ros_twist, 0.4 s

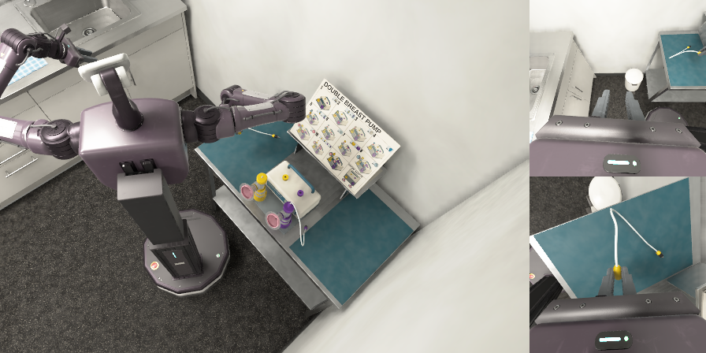R 302 -360 154, 15 -22 -96, 26 -93 25, 13. L 523 193 456, 41 -56 -72, -87 -48 -12, 29. Base. Camera -605 -222 1553, 42 -14 -90, -18 -98 7

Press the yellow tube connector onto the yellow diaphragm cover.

right_twist: {linear: {x: 0.051, y: 0.042, z: 0.000}, angular: {x: 0.00, y: 0.01, z: 0.10}}
right_gripper: {position: 0.007}
left_twist: {linear: {x: -0.001, y: -0.001, z: 0.000}, angular: {x: 0.00, y: 0.00, z: 0.00}}
left_gripper: {position: 0.029}
cmd_vel: {linear: {x: -0.015, y: -0.011}, angular: {z: -0.091}}
